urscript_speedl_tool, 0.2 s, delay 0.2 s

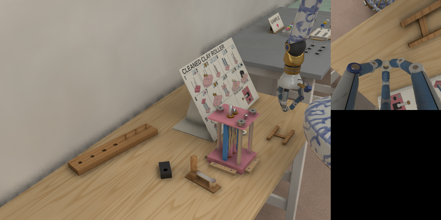R 448 719 1287, -1 100 0, -100 -1 7, 20, tips 0 -18 146, 16 9 146, -16 9 146. Base. Camera 785, -2 48 87, 100 5 0

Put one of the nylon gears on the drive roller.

speedl(in_tool([0.141, 0.133, -0.111, 0.02, 0.00, 0.12]), a=5)
rq_move(245)
set_thumb([0.000, 0.000, 0.000])
set_index([0.000, 0.000, 0.000])
set_middle([0.000, 0.000, 0.000])
set_base([0.000, 0.000, 0.00])
